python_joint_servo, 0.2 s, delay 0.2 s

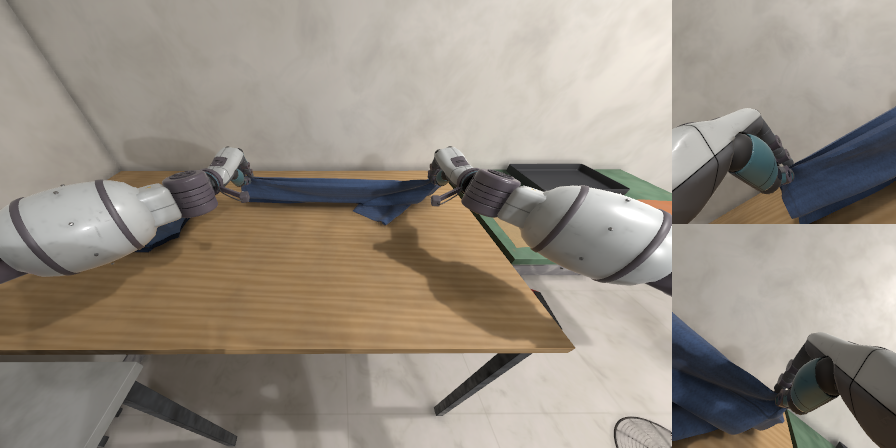R joints 96 61 -66 109 3 -48 70, 902 -315 129, 68 -9 -73, 73 8 67, 0, tips 20 47 154, 30 62 155, 6 61 155. L joints 105 61 -77 110 1 -48 83, 904 285 129, 68 -1 -73, -73 0 -68, 0, tips 23 -46 153, 30 -64 155, 6 -60 153. Torso joints 292. Base. Head 0 40. Camera 259 0 471, 77 0 -64, 0 -100 0
right.servo_j([1.673, 1.065, -1.144, 1.911, 0.045, -0.834, 1.217])
right.gripper.move(0.000)
right.move_thumb(0.020, 0.047, 0.154)
right.move_index(0.030, 0.062, 0.155)
right.move_middle(0.006, 0.061, 0.155)
left.servo_j([1.825, 1.059, -1.340, 1.913, 0.015, -0.837, 1.451])
left.gripper.move(0.000)
left.move_thumb(0.023, -0.046, 0.153)
left.move_index(0.030, -0.064, 0.155)
left.move_middle(0.006, -0.060, 0.153)
torso.move(0.292)
base.move(0.000, 0.000, 0.000)
head.move(-0.001, 0.700)

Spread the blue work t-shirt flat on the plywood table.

right.servo_j([1.671, 1.065, -1.143, 1.911, 0.042, -0.834, 1.219])
right.move_thumb(0.023, 0.066, 0.148)
right.move_index(0.030, 0.052, 0.151)
right.move_middle(0.006, 0.056, 0.152)
left.servo_j([1.820, 1.062, -1.339, 1.917, 0.010, -0.838, 1.454])
left.move_thumb(0.025, -0.076, 0.141)
left.move_index(0.029, -0.041, 0.145)
left.move_middle(0.007, -0.054, 0.149)
